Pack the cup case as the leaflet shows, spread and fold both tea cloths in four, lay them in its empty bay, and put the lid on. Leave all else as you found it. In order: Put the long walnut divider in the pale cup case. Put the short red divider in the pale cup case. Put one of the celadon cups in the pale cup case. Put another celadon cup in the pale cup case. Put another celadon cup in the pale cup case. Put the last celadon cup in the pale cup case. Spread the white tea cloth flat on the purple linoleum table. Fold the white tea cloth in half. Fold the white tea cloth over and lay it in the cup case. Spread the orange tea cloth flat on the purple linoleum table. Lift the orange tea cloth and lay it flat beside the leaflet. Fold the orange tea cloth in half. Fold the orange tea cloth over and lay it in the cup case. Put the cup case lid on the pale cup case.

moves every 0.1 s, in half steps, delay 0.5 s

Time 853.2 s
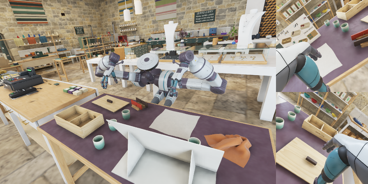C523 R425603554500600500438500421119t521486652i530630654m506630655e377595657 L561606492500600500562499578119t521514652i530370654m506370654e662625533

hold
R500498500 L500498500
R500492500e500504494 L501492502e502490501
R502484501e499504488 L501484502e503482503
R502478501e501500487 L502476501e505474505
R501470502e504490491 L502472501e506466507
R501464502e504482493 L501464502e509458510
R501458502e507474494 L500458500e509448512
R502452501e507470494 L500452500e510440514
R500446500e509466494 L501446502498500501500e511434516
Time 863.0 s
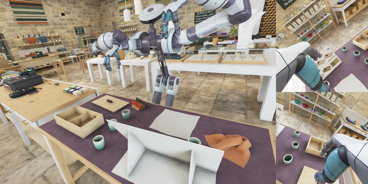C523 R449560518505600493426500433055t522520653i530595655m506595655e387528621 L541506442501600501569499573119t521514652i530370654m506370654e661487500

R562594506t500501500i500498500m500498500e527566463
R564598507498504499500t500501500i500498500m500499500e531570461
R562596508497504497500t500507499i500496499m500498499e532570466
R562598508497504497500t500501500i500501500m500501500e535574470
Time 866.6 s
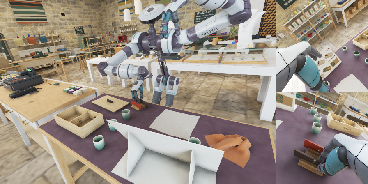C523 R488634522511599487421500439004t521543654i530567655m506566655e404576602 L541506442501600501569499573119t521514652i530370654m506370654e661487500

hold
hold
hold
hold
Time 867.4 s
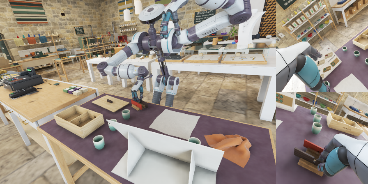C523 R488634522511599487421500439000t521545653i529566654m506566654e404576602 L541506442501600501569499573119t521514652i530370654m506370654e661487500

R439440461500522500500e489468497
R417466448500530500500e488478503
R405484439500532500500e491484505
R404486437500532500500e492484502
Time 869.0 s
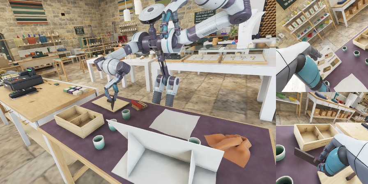C523 R436612490502599483400501492000t521545653i529566654m506566654e401561597 L541506442501600501569499573119t521514652i530370654m506370654e661487500

R406504437499528502500e539488444
R414508443497526503500e540488443
R446508463497518503500
hold
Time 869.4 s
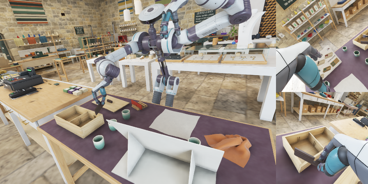C523 R416611477499599484401501513000t521545653i529566654m506566654e404559590 L541506442501600501569499573119t521514652i530370654m506370654e661487500

R499500498499500504500
hold
hold
R500502500
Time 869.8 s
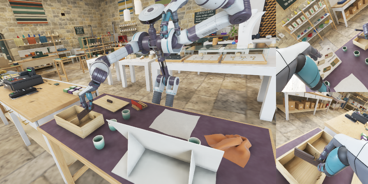C523 R396612465496599485406501533000t521545653i529566654m506566654e412556578 L541506442501600501569499573119t521514652i530370654m506370654e661487500

hold
R499502498
hold
hold
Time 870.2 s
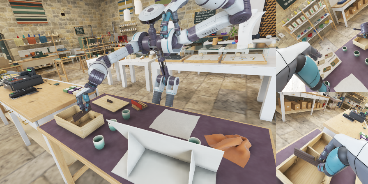C523 R394613463494599484407500536000t521545653i529566654m506566654e413556576 L541506442501600501569499573119t521514652i530370654m506370654e661487500

hold
R504520499499496502500
R506538498497494505500
R506546500499498504500
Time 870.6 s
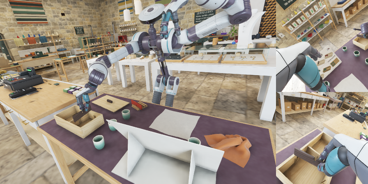C523 R393613463494599484407500536000t521545653i529566654m506566654e413556576 L541506442501600501569499573119t521514652i530370654m506370654e661487500

R504534499499508502500
R506524498500520500500
R508520498500530500500
R507516496501528502500e534502466
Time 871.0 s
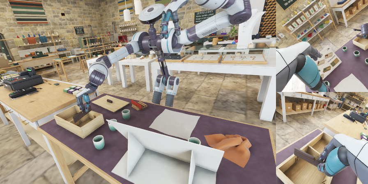C523 R394615463493598484406499534000t521545653i529566654m506566654e413556576 L541506442501600501569499573119t521514652i530370654m506370654e661487500

R507520496501520502500
R502524499
R500530500
R498538501
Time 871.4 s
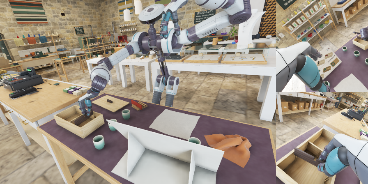C523 R395622463491598484409498542000t521545653i529566654m506566654e416561575 L541506442501600501569499573119t521514652i530370654m506370654e661487500

R502542499500500500500
R500538500
R500526500
R500514500
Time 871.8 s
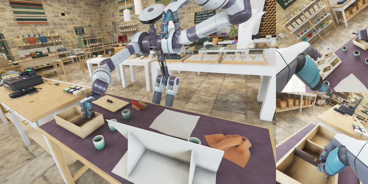C523 R396627463488598485415498552000t521545653i529566654m506566654e422562570 L541506442501600501569499573119t521514652i530370654m506370654e661487500

hold
hold
hold
Rt501516494i500490496m500493497
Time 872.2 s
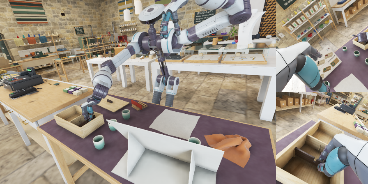C523 R396634462488598486415497552000t521545653i529566654m506566654e424566569 L541506442501600501569499573119t521514652i530370654m506370654e661487500

Rt500506498i500497499m500498499
Rt500499500i500501500m500501500
hold
Rt500499500i500501500m500501500
Rm500501500
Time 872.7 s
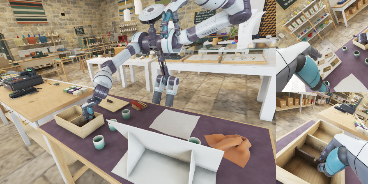C523 R396635462488598485415497552000t522545653i529566654m506565654e425567569 L541506442501600501569499573119t521514652i530370654m506370654e661487500

Rt500497500i500503500m500503500
Rt500493500i500509500m500509500
Rt500490500i500511500m500512500
Rt500494500
Rt500498500
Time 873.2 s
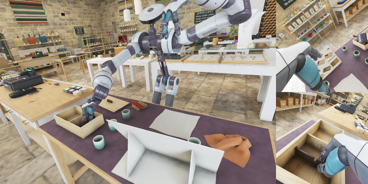C523 R396636463488598486415497552004t522543653i529568654m506567654e425567569 L541506442501600501569499573119t521514652i530370654m506370654e661487500

Rt500501500
R500496500
R500470500
R500442500e484470502
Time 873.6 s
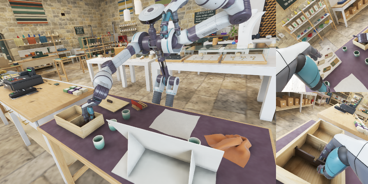C523 R396636462488598485415498552018t521537653i529576654m506575654e425567569 L541506442501600501569499573119t521514652i530370654m506370654e661487500

R503416503e478458504
R510412508502498499500e475458507
R535434522504486499500e465476524
R558466538506474498500t500499500i500501500m500501500e456496543
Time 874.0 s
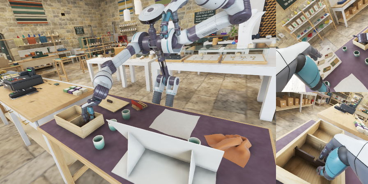C523 R396635463488598486415497552024t521535653i529580654m506580654e425567569 L541506442501600501569499573119t521514652i530370654m506370654e661487500

R576492552506466498500e455510554
R584502558508462498500e458512553
R589508559508462498500e466512549
R588508557508462498500e470510543
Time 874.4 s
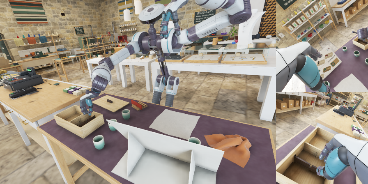C523 R397619463488598485414497551024t521535653i529580654m506580654e420560570 L541506442501600501569499573119t521514652i530370654m506370654e661487500

R588508557508462498500e475506538
R588510557508462498500e478506535
R588510557508462498500e481504530
R589510559510462497500e484504525
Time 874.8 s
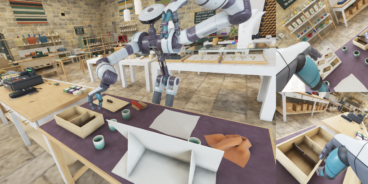C523 R413616474492599487404496529026t521535653i529581654m506581654e412561580 L541506442501600501569499573119t521514652i530370654m506370654e661487500

R589510559510462499500e487504520
R588508557508462500500e490504517
R590510556508462498500e494502514
R590510556508462498500e495502512
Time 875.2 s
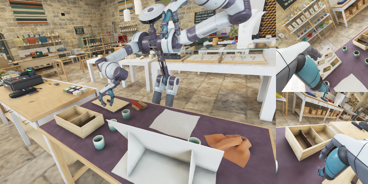C523 R431618485495599489400495503026t521535653i529581654m506581654e406562589 L541506442501600501569499573119t521514652i530370654m506370654e661487500

R588510557508462498500e498502507
R588510557510462497500e499504502
R588510557510462497500e501502498
R583508552508464498500e503502495
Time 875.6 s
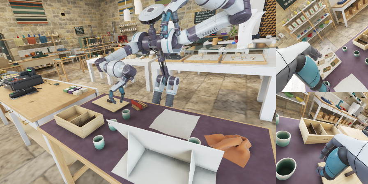C523 R450619496497600493403495476026t521535653i529581654m506581654e404563593 L541506442501600501569499573119t521514652i530370654m506370654e661487500

R555506535504476499500
hold
hold
hold
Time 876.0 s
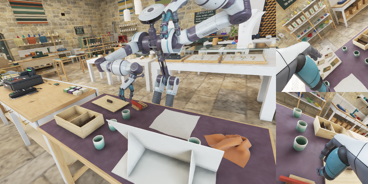C523 R468621508499600497413498451026t521535653i529581654m506581654e403563595 L541506442501600501569499573119t521514652i530370654m506370654e661487500

R500520500
R502538501502500499500
R502550501
R500546500501502498500e505520505
